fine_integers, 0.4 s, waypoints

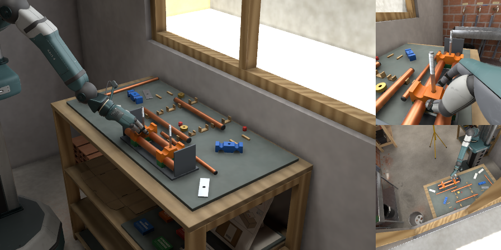R 579 470 71, 4 66 -75, 100 -3 2, 14, tips 16 27 124, 16 66 126, 7 45 63. Base. Camera 1819 -239 853, -71 52 -47, 59 80 -1
57865,47039,7088,-18252,-17906,-7175,1380,1566,2692,12412,1555,6610,12559,689,4534,6255,0,0,0

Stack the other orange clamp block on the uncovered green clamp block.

57835,47028,7108,-18273,-17905,-7192,2608,1545,1626,12425,1520,7655,12587,689,4434,6756,24,0,-3
